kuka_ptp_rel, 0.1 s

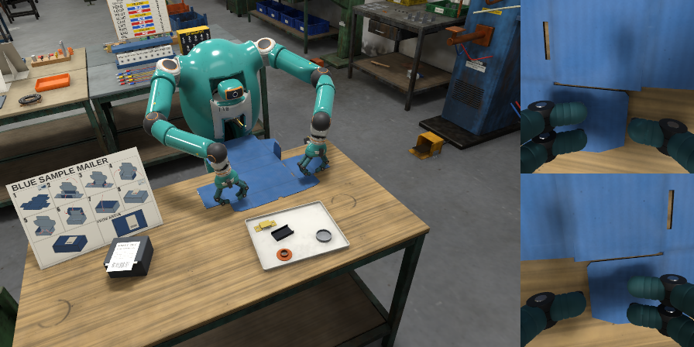R joints 73 42 -63 65 84 -79 -54, 565 -178 845, 0 15 -99, 1 99 15, 29, tips 0 -24 130, 12 23 130, -12 22 130. L joints 76 42 -70 65 89 -76 -54, 564 172 846, -1 -15 -99, 1 99 -15, 29, tips 0 24 130, 12 -23 131, -12 -22 131. Torso joints 486. Base. Camera 1584 -461 1739, -75 30 -59, 41 91 -7

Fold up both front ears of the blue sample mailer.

R: PTP_REL {A1 -0.41, A2 -0.68, A3 -0.08, A4 -1.13, A5 -0.33, A6 0.59, A7 -0.63}
R: GRIP(29.7)
L: PTP_REL {A1 -0.47, A2 -0.66, A3 -0.07, A4 -1.12, A5 -0.26, A6 0.55, A7 -0.64}
